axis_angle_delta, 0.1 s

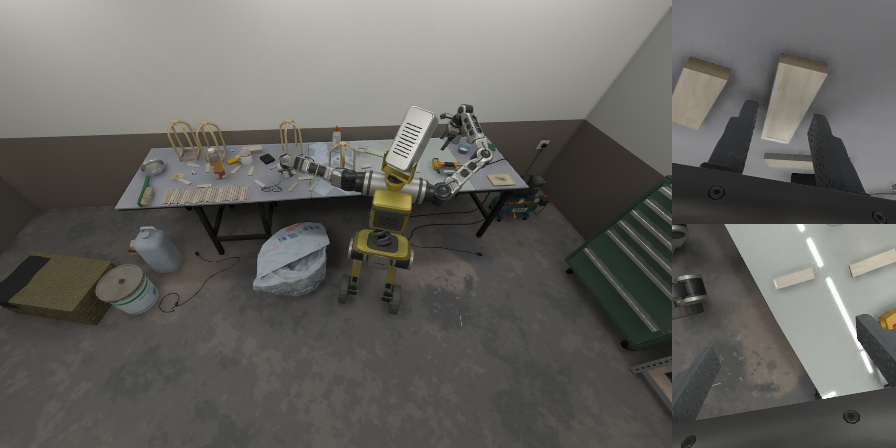R 519 -256 352, 1 26 -97, 100 0 1, 110. L 432 732 21, 43 25 -87, -51 86 0, 42. Base. Camera -974 83 1220, 64 12 -76, 21 -98 2

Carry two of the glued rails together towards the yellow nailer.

left position: 0.0 0.0 -0.4; gripper: 0.2
